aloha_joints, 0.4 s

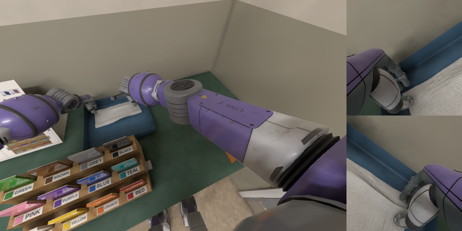R joints 90 -12 -95 27 -129 42 -131, 650 89 20, -1 0 -100, 99 16 -1, 28, tips 15 25 124, 21 68 125, 4 68 125, -12 69 121. L joints 87 43 -87 66 49 -41 51, 641 304 27, 1 0 -100, -99 -16 -1, 19, tips 15 -30 124, 21 -64 125, 4 -64 125, -13 -63 122. Torso joints 464. Base. Head -15 55. Camera 141 -19 541, 56 -15 -82, -26 -97 0
[1.513, 0.757, -1.511, 1.148, 0.850, -0.717, 0.884, 0.19, 0.015, -0.030, 0.124, 0.021, -0.064, 0.125, 0.004, -0.064, 0.125, -0.013, -0.063, 0.122, 1.567, -0.209, -1.655, 0.472, -2.252, 0.741, -2.283, 0.29, 0.015, 0.025, 0.124, 0.021, 0.068, 0.125, 0.004, 0.068, 0.125, -0.012, 0.069, 0.121, 0.464, 0.000, 0.000, 0.000, -0.262, 0.958]

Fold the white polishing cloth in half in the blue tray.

[1.528, 0.777, -1.503, 1.193, 0.848, -0.751, 0.891, 0.19, 0.015, -0.030, 0.124, 0.021, -0.063, 0.125, 0.004, -0.064, 0.125, -0.013, -0.063, 0.122, 1.583, -0.181, -1.660, 0.535, -2.263, 0.767, -2.251, 0.30, 0.016, 0.025, 0.124, 0.021, 0.069, 0.126, 0.004, 0.068, 0.125, -0.013, 0.068, 0.121, 0.464, 0.000, 0.000, 0.000, -0.260, 0.958]
